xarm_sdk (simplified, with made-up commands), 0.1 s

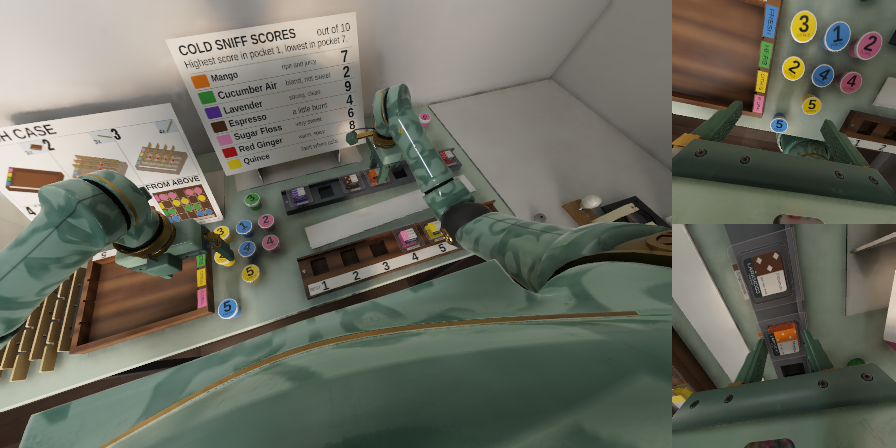R 516 -270 56, 0 0 -100, 100 1 0, 48. L 342 201 142, 0 0 -100, 0 -100 0, 110. Base. Camera 128 -19 573, 44 -14 -89, -30 -95 0
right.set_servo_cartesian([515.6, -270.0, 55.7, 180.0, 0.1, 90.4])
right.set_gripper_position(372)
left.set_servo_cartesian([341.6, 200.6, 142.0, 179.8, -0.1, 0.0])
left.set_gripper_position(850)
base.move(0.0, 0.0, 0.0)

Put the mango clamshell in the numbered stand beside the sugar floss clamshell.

right.set_servo_cartesian([515.0, -269.7, 57.2, 179.9, 0.1, 90.4])
right.set_gripper_position(326)
left.set_servo_cartesian([341.6, 200.9, 142.0, 179.8, -0.1, 0.0])
base.move(0.0, 0.1, 0.0)
